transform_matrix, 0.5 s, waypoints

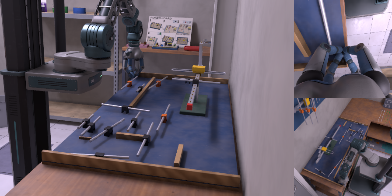R 279 334 30, 0 0 -100, -62 79 0, 10, tips 0 -15 156, 13 0 155, 0 14 156, -14 0 156. Base. Camera 696 -1388 445, -18 94 -29, 98 20 3
matrix: -0.786 -0.618 0.002 0.279 -0.618 0.786 0.003 0.334 -0.003 0.001 -1.000 0.030; gripper: 0.010; thumb: 0.000 -0.015 0.156; index: 0.013 0.000 0.155; middle: 0.000 0.014 0.156; ring: -0.014 0.000 0.156
base: 0.000 0.000 0.000

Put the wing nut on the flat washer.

gripper: 0.006; thumb: 0.000 -0.014 0.156; index: 0.012 0.000 0.155; middle: 0.000 0.012 0.156; ring: -0.013 0.000 0.155
